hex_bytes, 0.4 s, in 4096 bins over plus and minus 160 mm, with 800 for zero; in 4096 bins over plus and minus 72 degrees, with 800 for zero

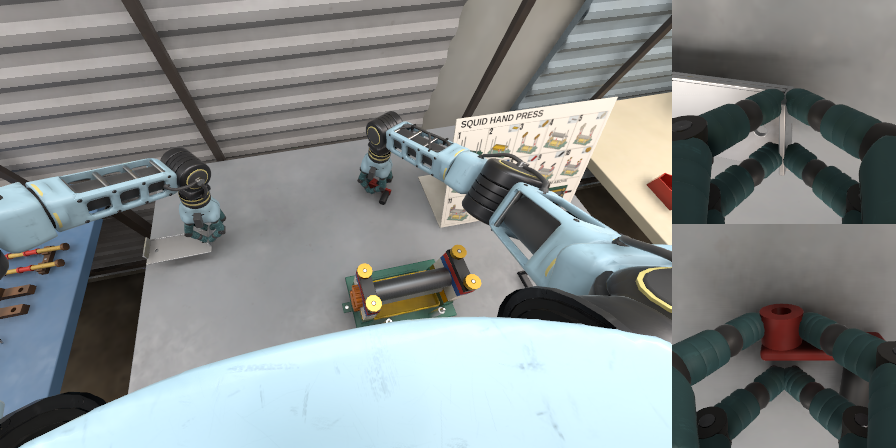R 115 652 483, 0 100 0, 91 0 -42, 15, tips 19 -17 129, 19 14 129, -19 5 130, -19 -5 130. L -335 607 296, -19 97 -14, 95 22 21, 0, tips 19 7 129, 19 -6 129, -19 -7 130, -19 6 129. Base. Camera 672, 0 88 47, 100 0 0

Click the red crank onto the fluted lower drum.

7FE805724800800800FFF800800800800800800800800800800800800800800800800800800FFF800800800800800800800800800800800800800800800
